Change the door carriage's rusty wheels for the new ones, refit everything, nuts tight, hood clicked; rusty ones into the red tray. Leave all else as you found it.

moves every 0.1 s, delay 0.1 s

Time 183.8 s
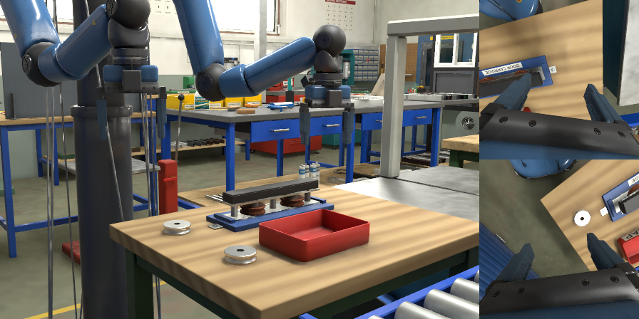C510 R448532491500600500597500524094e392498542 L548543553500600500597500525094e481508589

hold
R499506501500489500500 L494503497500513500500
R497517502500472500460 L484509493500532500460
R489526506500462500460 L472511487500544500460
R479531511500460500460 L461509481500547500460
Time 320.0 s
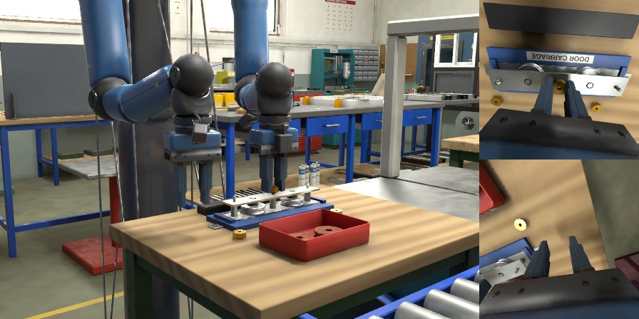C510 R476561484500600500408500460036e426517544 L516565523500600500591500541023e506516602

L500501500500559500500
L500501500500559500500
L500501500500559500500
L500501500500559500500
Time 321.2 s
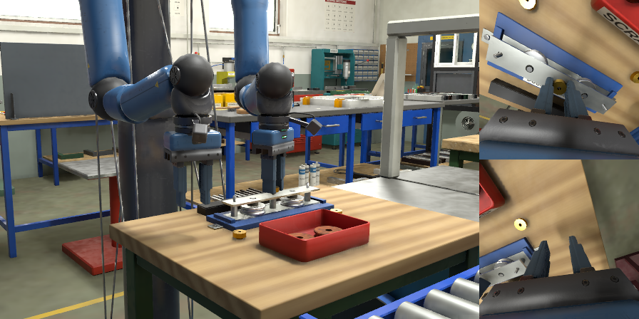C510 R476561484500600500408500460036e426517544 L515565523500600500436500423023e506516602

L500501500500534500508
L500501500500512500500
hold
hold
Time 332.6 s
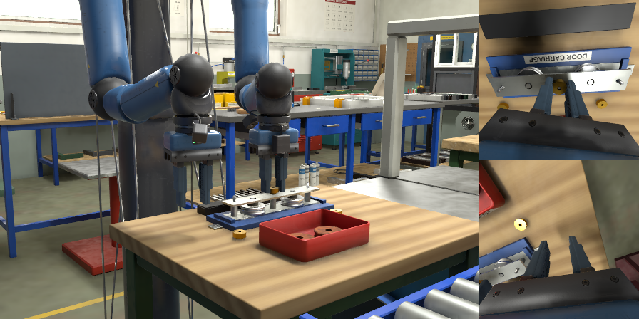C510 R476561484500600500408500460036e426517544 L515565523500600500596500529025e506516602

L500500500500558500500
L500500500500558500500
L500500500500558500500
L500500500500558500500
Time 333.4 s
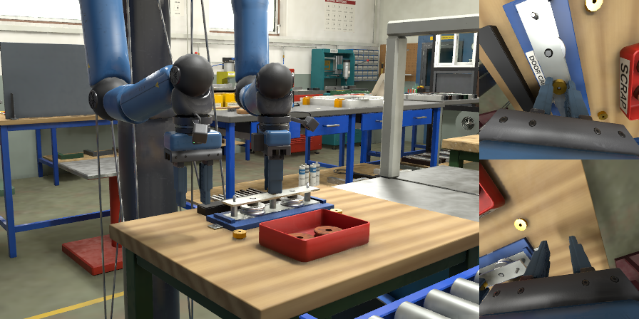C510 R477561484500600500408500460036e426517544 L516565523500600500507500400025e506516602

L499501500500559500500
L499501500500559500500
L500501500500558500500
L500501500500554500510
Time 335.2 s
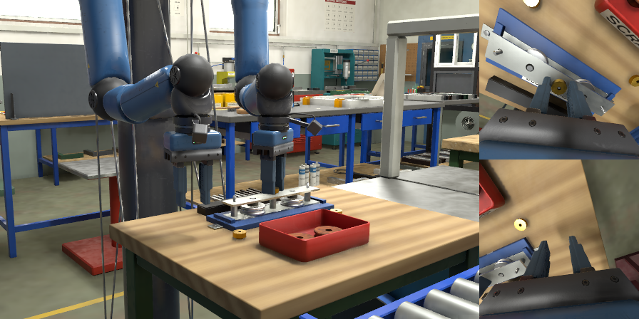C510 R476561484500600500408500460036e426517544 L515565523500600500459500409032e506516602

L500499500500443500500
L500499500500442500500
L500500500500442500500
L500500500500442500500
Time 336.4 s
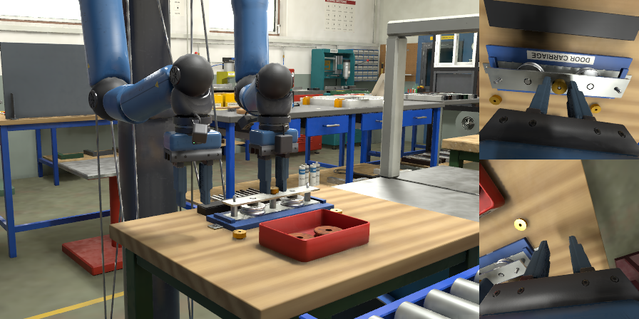C510 R476561484500600500408500460036e426517544 L516565523500600500578500562032e506516602

L500500501500442500500
L500500500500442500500
L500500500500442500500
L500499500500442500500
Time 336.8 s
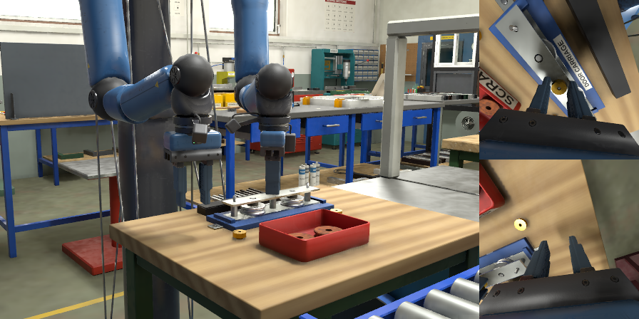C510 R476561484500600500408500460036e426517544 L516565523501600500501500600032e506516602

L500499500500443500500
L500500500500443500500
L499500501500442500500
L499500500500446500482
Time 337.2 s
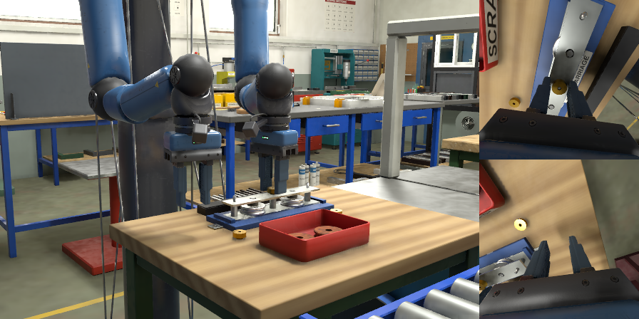C510 R476561484500600500408500460036e426517544 L516565523500600501423500564032e506516601

L500500500500464500500
L500500500500483500500
hold
L500500500500503500500
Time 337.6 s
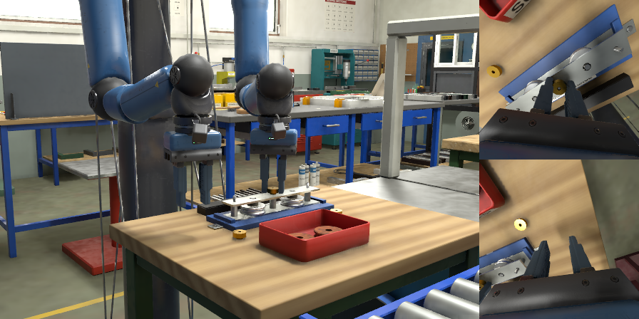C510 R476561484500600500408500460036e426517544 L515565523500600501401500513024e506516601

L500500500500525500500
L500500500500547500500
L500500500500557500500
L500500500500558500500
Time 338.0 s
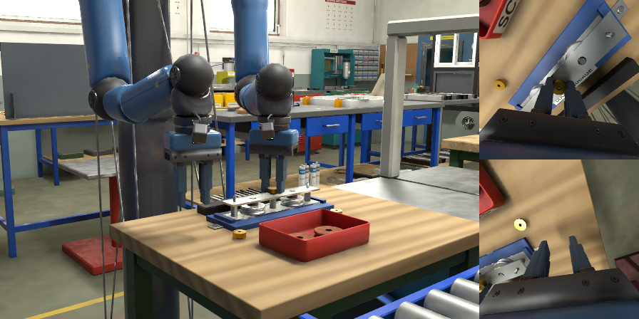C510 R476561484500600500408500460036e426517544 L515565523500600501412500548023e506516601

L500500500500558500500
L500500500500558500500
L500500500500559501500
L500500500500559501500
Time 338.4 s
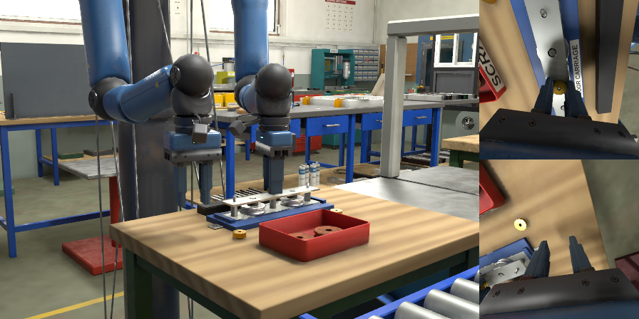C510 R476561484500600500408500460036e426517544 L515565523501600500482500598023e506516601

L500500500500558500500
L500500500500558500500
L500500500500558500500
L500500500500558500500
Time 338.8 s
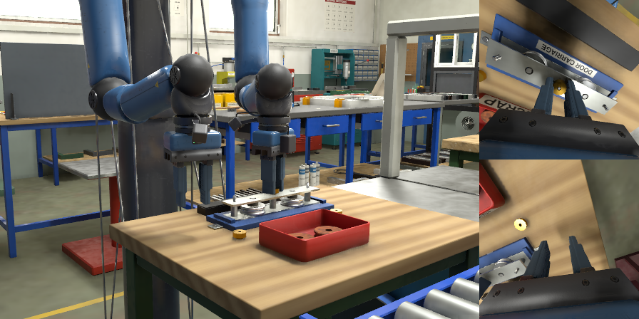C510 R476561484500600500408500460036e426517544 L515565523500600500566500575023e506516602

L500500500500559500500
L500500500500559500500
L500500500500558500500
L500500499500558500500
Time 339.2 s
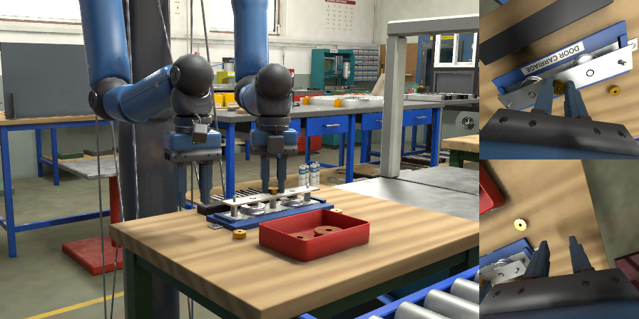C510 R476561484500600500408500460036e426517544 L516565523500600500600500495023e506516602

L500500500500558500500
L499500500500558500500
L499500500500558500500
L499500500500559500500
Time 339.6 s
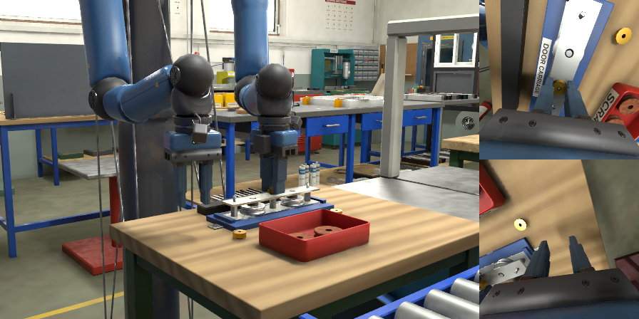C510 R476561484500600500408500460036e426517544 L516565523500600500559500419023e506516602

L499500500500559500500
L499500500500559500500
L499500500500558500500
L499500500500558500500
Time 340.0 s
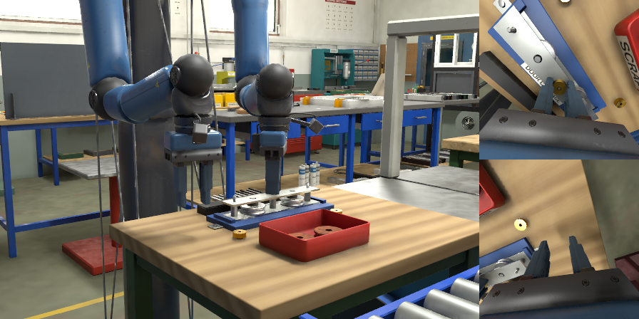C510 R477561484500600500408500460036e426517544 L516565523500600500473500404023e506516602

L499500500500558500500
L499500500500555500510
L499500500500534500508
hold
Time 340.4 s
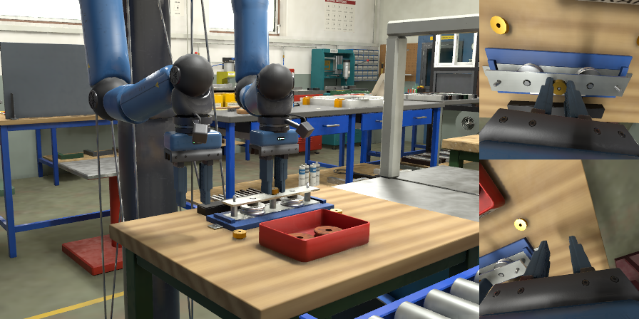C510 R477561484500600500408500460036e426517544 L516565523500600500409500458023e506516602

hold
L500500500500500500500
hold
hold
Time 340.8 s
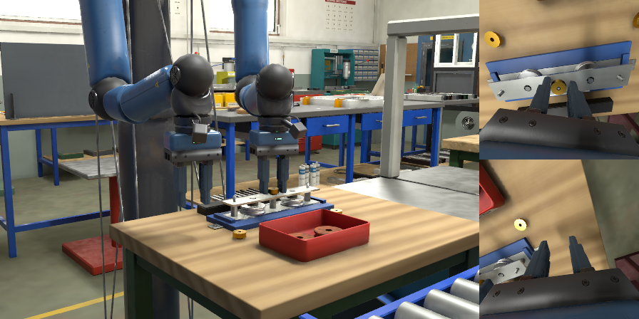C510 R476561484500600500408500460036e426517544 L515565523500600500405500468031e506516602

hold
L500500500500477500500
L500500500500454500500
L499500501500447500500
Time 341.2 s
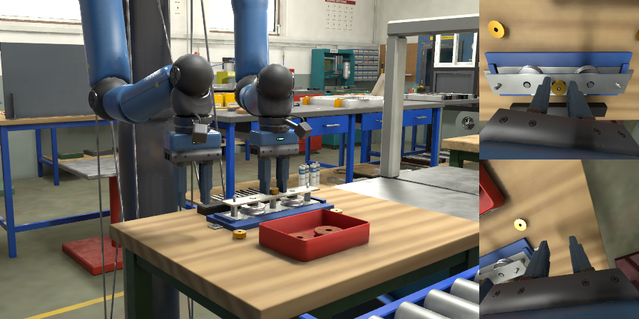C510 R476561484500600500408500460036e426517544 L516565523500600500416500446031e506516602

L499499501500447500500
L500499500500446500500
L500500500500446500500
L500500500500446500500
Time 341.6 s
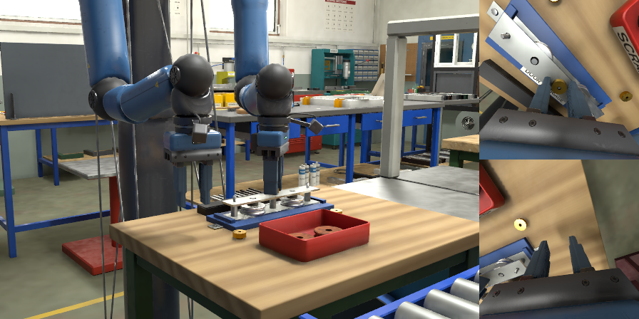C510 R476561484500600500408500460036e426517544 L515565523500600499483499402031e506516602

L500500500500447500500
L500500500500447500500
L500500500500447500500
L500499500500446500500
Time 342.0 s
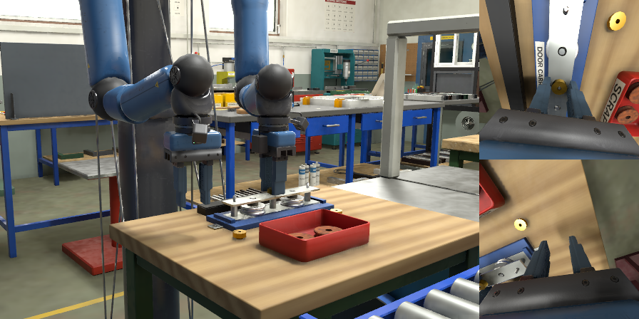C510 R476561484500600500408500460036e426517544 L515565523500600499560499420031e506516602

L500499500500446500500
L500500500500447501500
L500500500500447501500
L500500500500446500500
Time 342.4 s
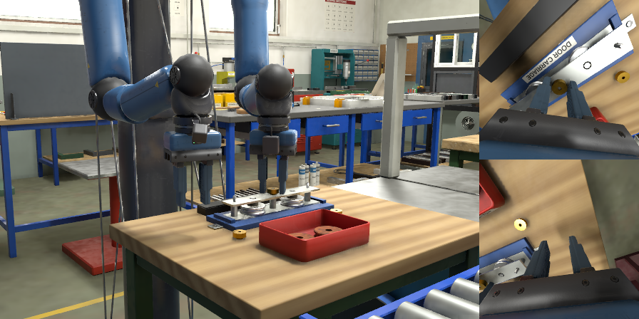C510 R476561484500600500408500460036e426517544 L515565523500600500599500490031e506516602

L500500500500446500500
L500500500500447500500
L500499500500447500500
L500499501500447500500
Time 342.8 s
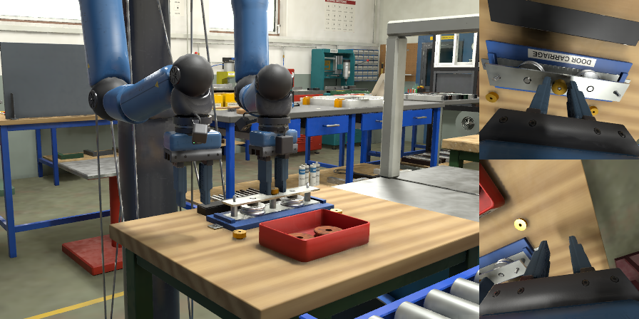C510 R476561484500600500408500460036e426517544 L515565523501600500575500566031e506516602

L500500501500450500482
L500500500500466500500
L500500500500484500500
hold
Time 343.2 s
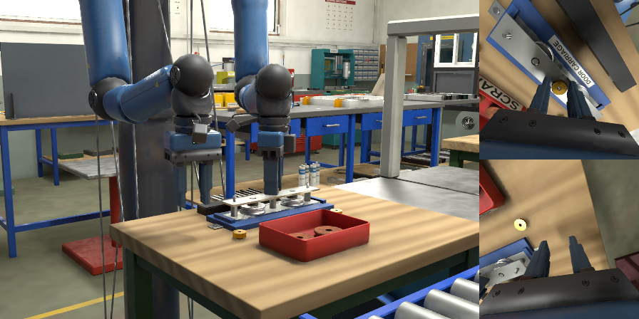C510 R476561484500600500408500460036e426517544 L515565523501600500523500597031e506516602

L500500500500503500500
L500500500500523500500
L500500500500543500500
L500500500500552500500
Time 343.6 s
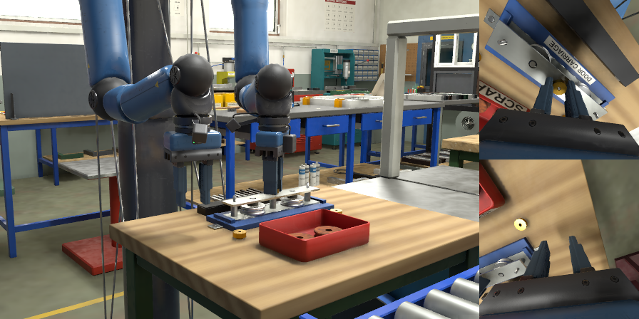C510 R476561484500600500408500460036e426517544 L515565523501600500544500590025e506516602

L500500500500553500500
L500500500500554500500
L500500500500554500500
L500500500500553500500
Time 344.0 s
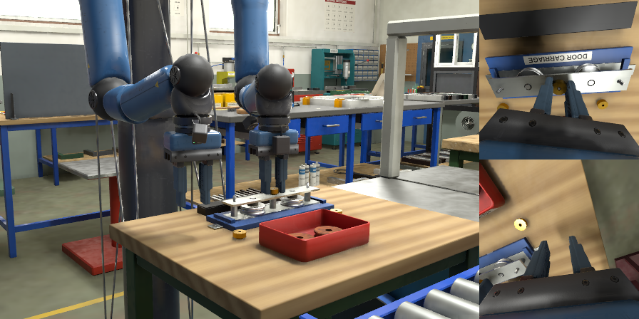C510 R476561484500600500408500460036e426517544 L515565523501600500596500529025e506516602

L500500500500553500500
L500500500500554500500
L500500500500554500500
L500499500500553500500
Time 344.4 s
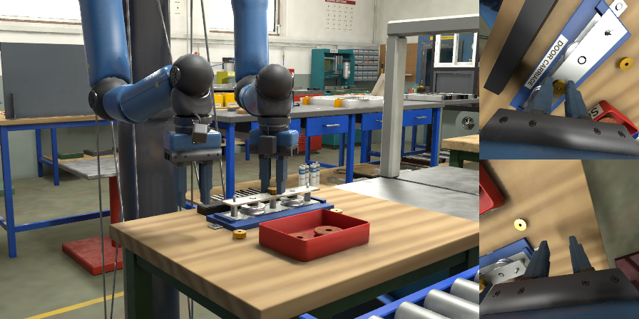C510 R476561484500600500408500460036e426517544 L516565523500600499586500450025e506516602

L499499500500554500500
L499499500500554500500
L499499500500555500500
L500499500500555500500
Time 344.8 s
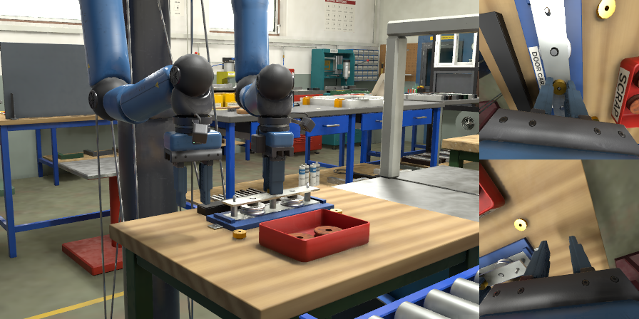C510 R477561484500600500408500460036e426517544 L515565523500600500524500403024e506516602

L500500500500552500500
L500500500500533500500
hold
hold
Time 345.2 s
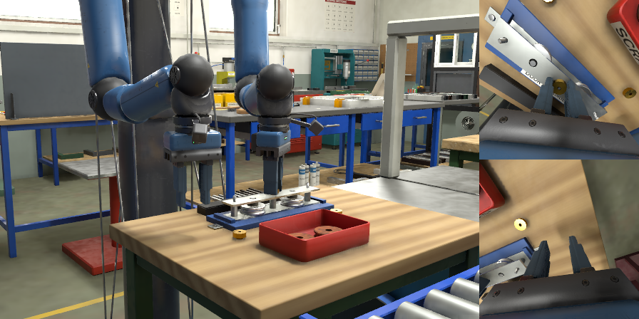C510 R476561484500600500408500460036e426517544 L515565523500600500465500406024e506516602

hold
L500500500500519500500
L500500500500535500500
L500500500499527500500
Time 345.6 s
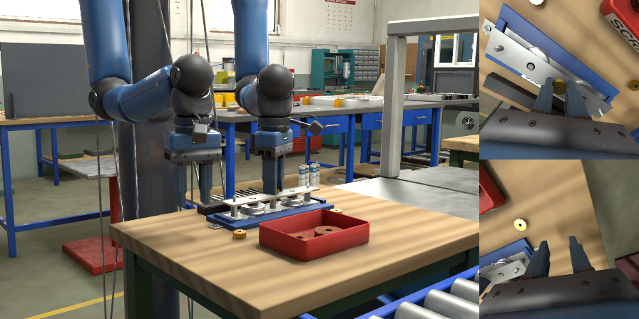C510 R476561484500600500408500460036e426517544 L516565523500600500448500415024e506516602

hold
L499500500500503500500
hold
L499500500500501500510
L499500500500501500509
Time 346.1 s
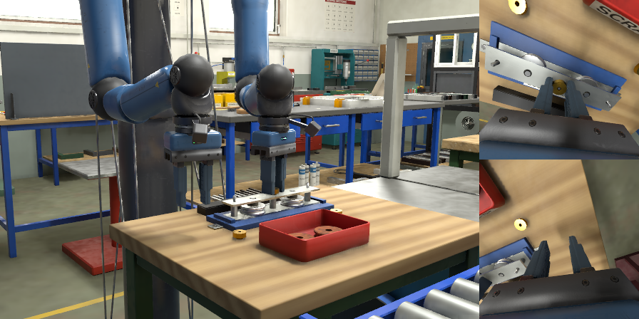C510 R477561484500600500408500460036e426517544 L516565523500600500435500424025e506516602

hold
hold
hold
L500499500
hold
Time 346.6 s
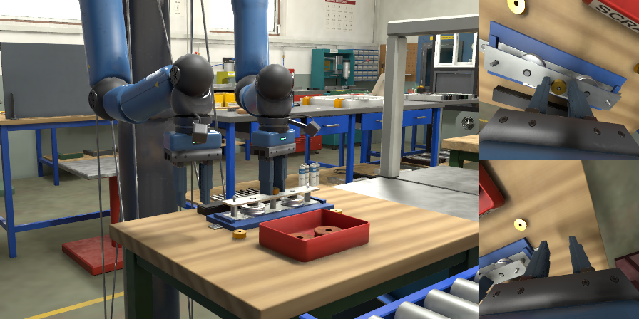C510 R476561484500600500408500460036e426517544 L515565523500600500435500424034e506516602

L501497500
R501500500 L500495500
R509499500500498500500 L500492500
R518498500500495500500 L501488500500497500500
